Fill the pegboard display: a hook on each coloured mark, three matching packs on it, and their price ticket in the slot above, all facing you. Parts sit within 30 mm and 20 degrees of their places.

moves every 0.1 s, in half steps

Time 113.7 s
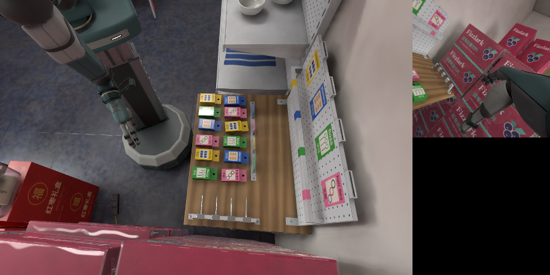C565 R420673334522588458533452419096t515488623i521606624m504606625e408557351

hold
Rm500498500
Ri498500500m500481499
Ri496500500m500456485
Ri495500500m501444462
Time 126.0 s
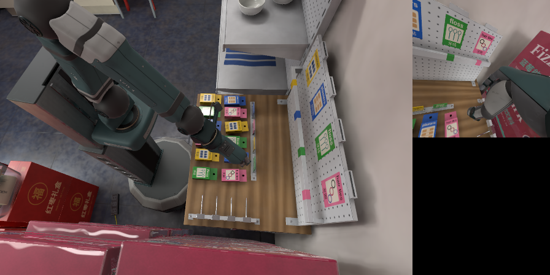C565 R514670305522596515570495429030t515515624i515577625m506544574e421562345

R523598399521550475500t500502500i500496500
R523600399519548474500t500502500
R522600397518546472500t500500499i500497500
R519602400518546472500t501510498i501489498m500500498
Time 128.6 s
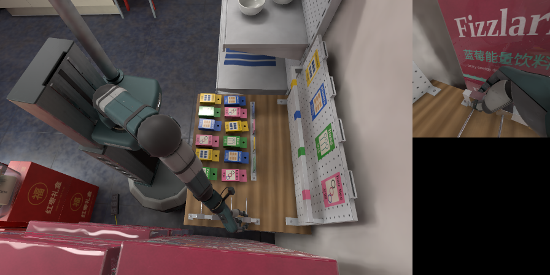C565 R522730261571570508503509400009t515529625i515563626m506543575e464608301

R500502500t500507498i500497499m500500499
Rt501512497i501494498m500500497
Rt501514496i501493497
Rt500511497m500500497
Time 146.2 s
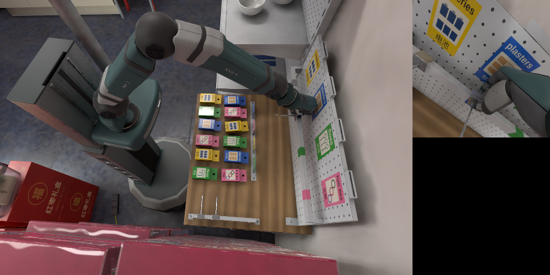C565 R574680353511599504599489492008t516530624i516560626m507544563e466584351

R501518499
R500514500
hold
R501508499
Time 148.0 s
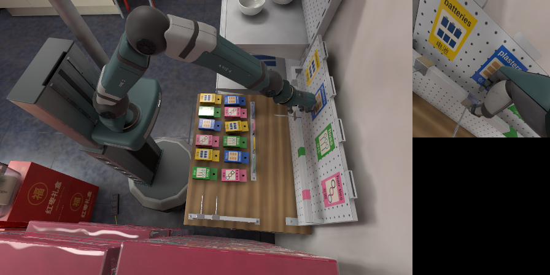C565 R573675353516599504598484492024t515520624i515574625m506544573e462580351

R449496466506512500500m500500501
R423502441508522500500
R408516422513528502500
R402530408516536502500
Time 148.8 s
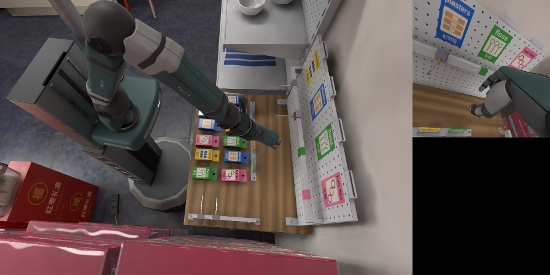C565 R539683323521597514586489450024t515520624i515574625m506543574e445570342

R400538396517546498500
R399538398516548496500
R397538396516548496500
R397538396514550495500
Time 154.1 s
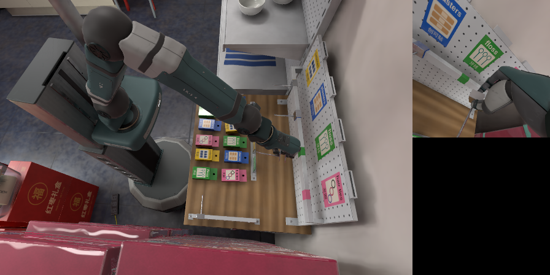C565 R553669311511599492596487477008t515530624i516561625m507545563e448572340

R588502547490474504500
R567518522497488506500
R544522506501496504500
R528518501
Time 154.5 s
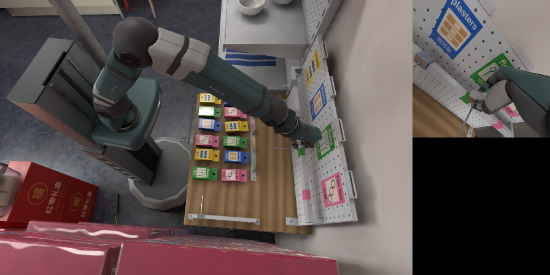C565 R566670316509599488599490489008t515530624i516561625m507545563e458579340

R513510502501500501500t502510497i501490497
hold
hold
hold
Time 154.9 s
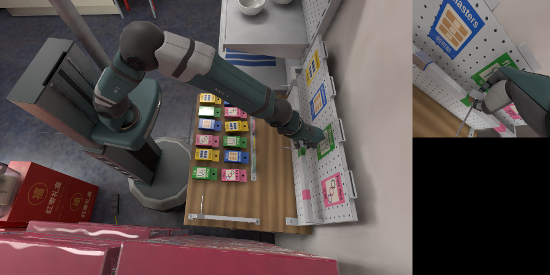C565 R569672317508599489599491489007t516531624i516561625m507545563e460580340

hold
hold
hold
R503504497496496504500
R504510493493492507500
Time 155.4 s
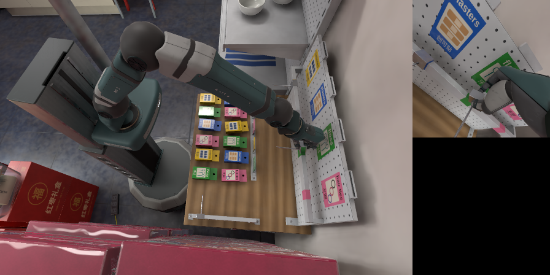C565 R569672316506599488599492491007t516531624i516561625m507545563e461580340

R506512495496494507500
R503508497
R503502500
R503502500
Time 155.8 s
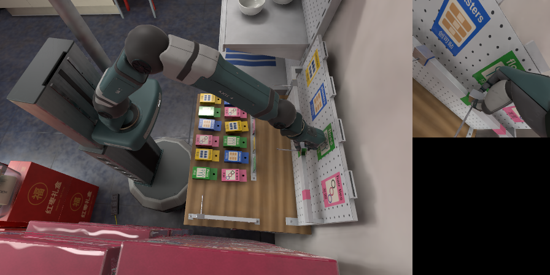C565 R570674316504599486600495493007t516531624i516561625m507545563e462582339

R506502500
R507502499
R506504500
R504510499499500499500
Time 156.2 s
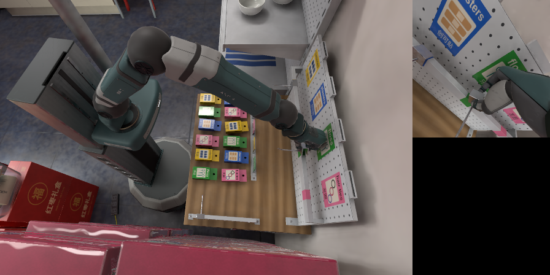C565 R571675316504599487600495493007t516531624i516561625m507545563e463583339

R504516499
R503522500499500496500
R503524500
R501524501500500494500
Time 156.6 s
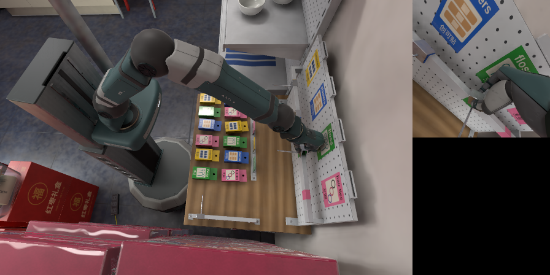C565 R571679316506599486599493493007t516530624i516560625m507545562e465584339

R501522501500500494500
R500518500499500493500
R500516500
R501516499499500496500
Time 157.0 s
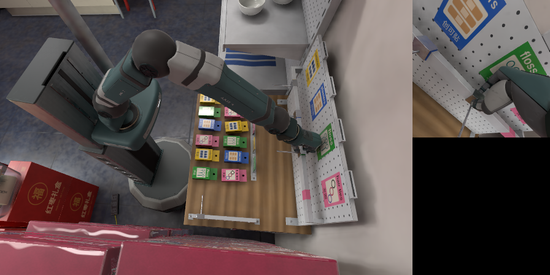C565 R571682316510598485599489493007t517531624i516560625m507545562e465585339

Rt499509498
hold
hold
R500508497500502500500t499505499i501495499
R499506496t500501500i500501500
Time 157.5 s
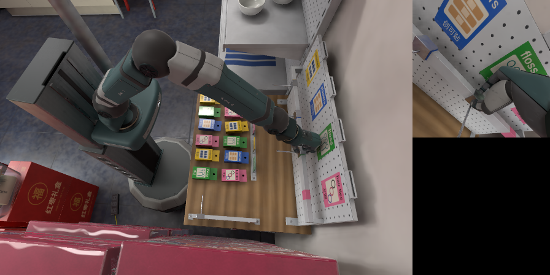C565 R571682316511598486599488493007t518531624i516561626m507545562e465585339

R497500497500500497500t500498500i500502500
R496488498499500496500t500495500i500504500
R492470500497500494500t499488500i500512499m500500502
R490456501497500494500t498490500i499512499m500497504
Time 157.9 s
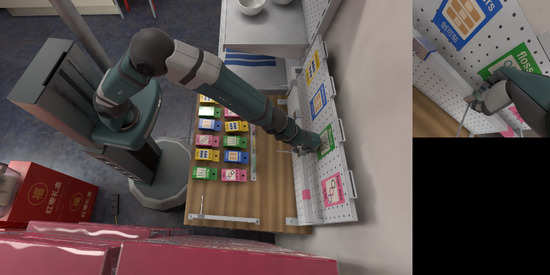C565 R571680315513598485599486492015t518526624i516566626m507545563e463583339

R493466501499500496500t498494500i499508500m500499508
Rm500498508
Ri500499500m500500506
Rm500501504
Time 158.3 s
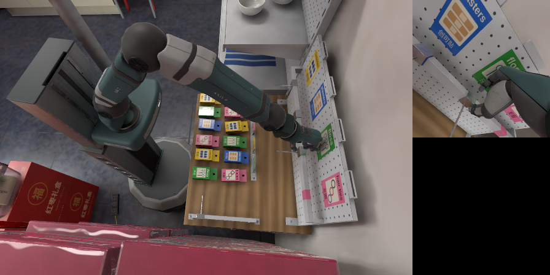C565 R570675316515598485598484492024t516520624i515574625m507542572e461581339

R496498498
R474496484503506500500
R444496467507516499500
R410506453513526499500
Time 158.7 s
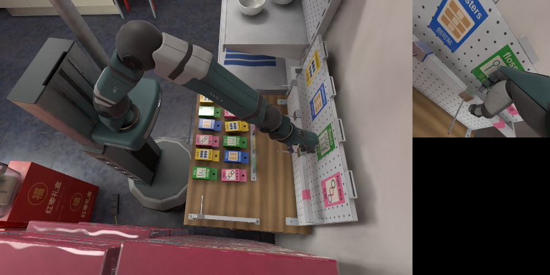C565 R565675313515598486598484487024t516520624i515573625m507544574e457578339

R387520447518534499500
R376534444521538499500
R370540444523542498500m500500501
R367542443523544498500
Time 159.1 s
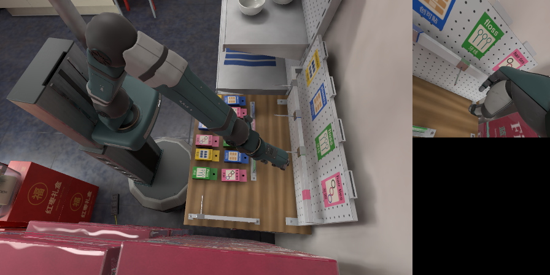C565 R541681303514599496591486461024t516520624i515573625m507544574e446572336

R366544442523546498500
R366544442523548495500
R366544442521550494500
R363544442521554494500
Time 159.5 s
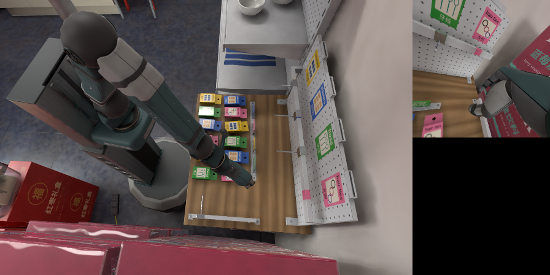C565 R518688294518598506575490434024t516520624i515573625m507544574e438569333

R363544442521556494500
R365546441520558492500
R369550439519560491500
R385564433520560489500
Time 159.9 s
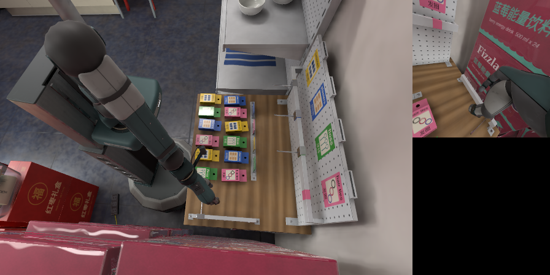C565 R488698282529595512538500408024t516520624i515573625m507544574e433569326

R406578426520560489500
R442590423519552488500
R468592428514540489500
R485574451507524493500
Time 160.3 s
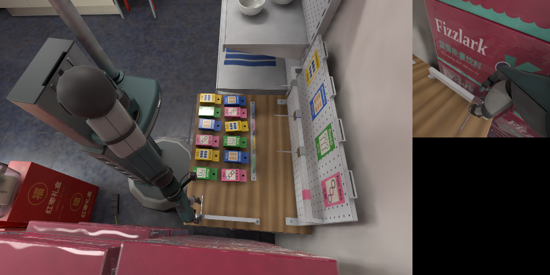C565 R477713270540591512507510401024t516520624i515573625m507544574e438580308

R491548473503510497500
R495522489
hold
hold
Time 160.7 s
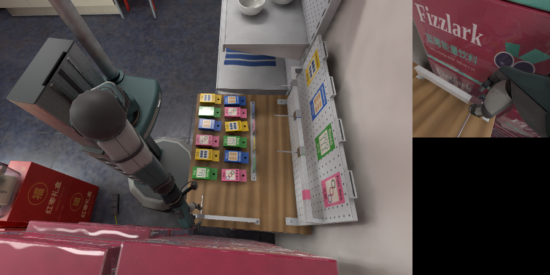C565 R476721265543590511499512401024t516520624i515573625m507544574e441585302

hold
R499516499t499505500i500496500
R499532499
R500540500
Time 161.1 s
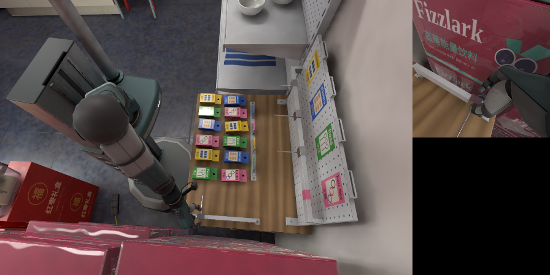C565 R475723265543590511499512401021t515522624i515571625m507544574e442588300

R500534500t500504500i500496500
R499524501t500503500i500496500
R500516500t500503500i500496500
R500510500t500504500i500496500
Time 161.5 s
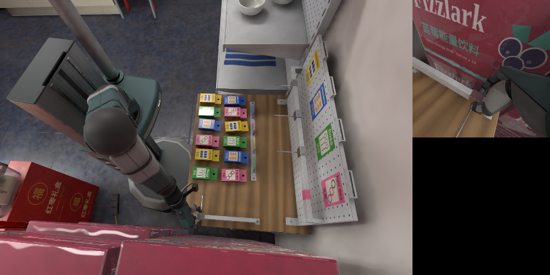C565 R475730265543590511499512401014t515527624i515566625m507544574e444593297

Ri500496500
Rt500504500i500496500
Rt500504500i500496500
Rt500499500i500499500
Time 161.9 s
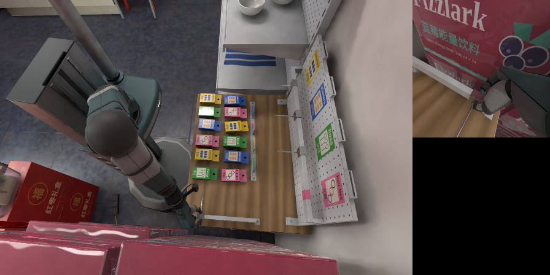C565 R476730265543590511499512401009t515530624i515563625m507544574e445593296

Rt500503499i500496499m500500499
Rt500507498i501493498m500500497
Rt501509498i502492498
R500492500t501509498i502491498m500500497
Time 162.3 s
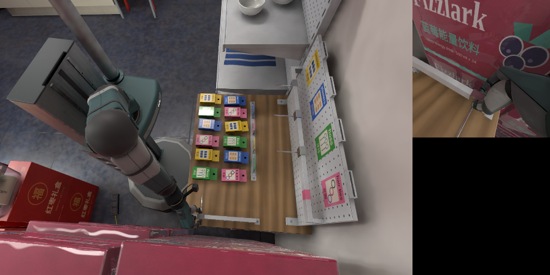C565 R476730265543590511499512401008t515531624i515562625m507544573e445593296

R500484500m500500497
R500472500i501491497m500500497
R500462500m500500497
R500450500m500500497
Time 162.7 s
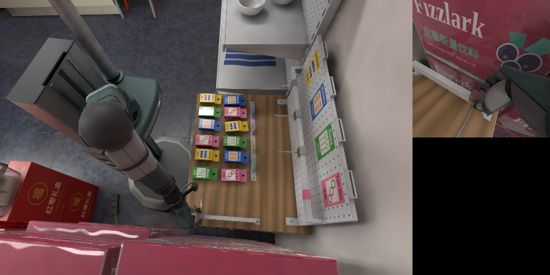C565 R476725265543590511499512401007t515531624i516561625m507544569e442589299

R501440501
R511424503497492503500m500500497
R525408504493482507500
R549398509487464512500m500500497
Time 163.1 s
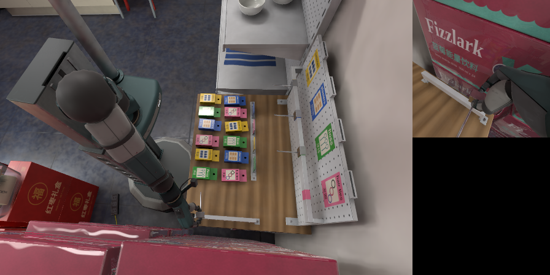C565 R477713265541590511503511401007t515531624i516561625m507544566e436577311

R567398513481452518500
R582404517478444521500
R591410518477442519500m500501499
R603420522475442518500
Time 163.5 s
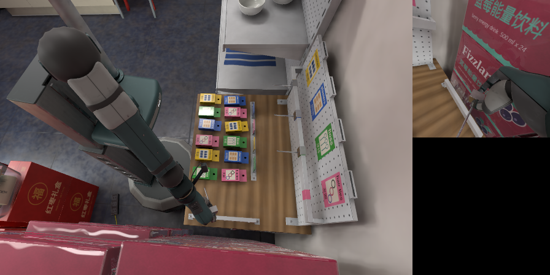C565 R492690268523597509540498409007t515531624i516561625m507544564e431569326

R614432525474442516500
R624444527474442513500
R632452530473444512500
R636458531474446511500
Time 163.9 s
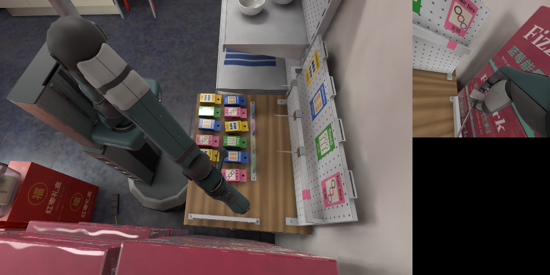C565 R515678272511599497574490434008t515531624i516561625m507545563e435569330

R638462533473448509500
R638464533471448508500
R638466533471450508500
R634474528474456508500
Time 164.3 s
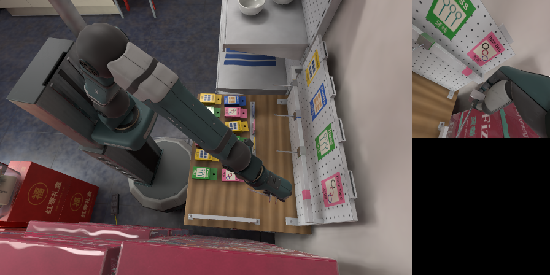C565 R543670277508598480593486467008t515531624i516561625m507545563e446574330

R624486524479464506500
R596504514487476504500
R568520505496488504500
R542522501501496504500
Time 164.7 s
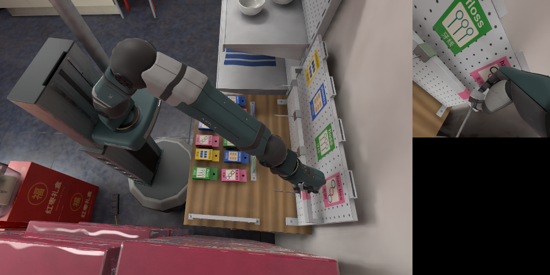C565 R563669280507596472598489487008t515531624i516561625m507545563e458582328

R527518499
R514508500
R504504502500500500500
hold
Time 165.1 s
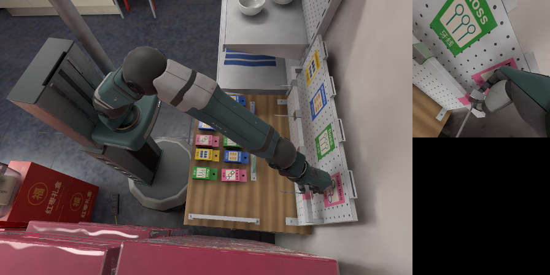C565 R566672280506596473599490487008t515531624i516561625m507545563e462585327

R500500500
hold
Rt502509498i501492498
hold
hold
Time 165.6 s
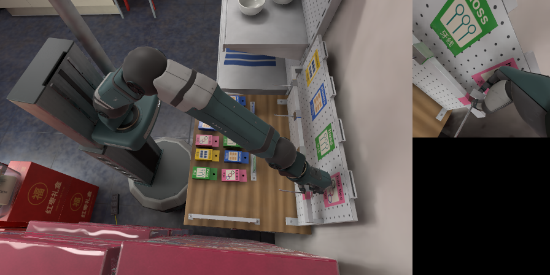C565 R566672280506596473599490487007t516531624i516562625m507545563e462585327

R500504494
R499508490
R500510492
R500508497
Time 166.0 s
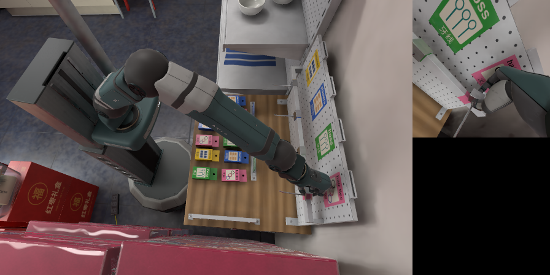C565 R566673278506596472599490487007t516532624i516562625m507545563e462586327

R503506500
R504502499
R507502499
hold
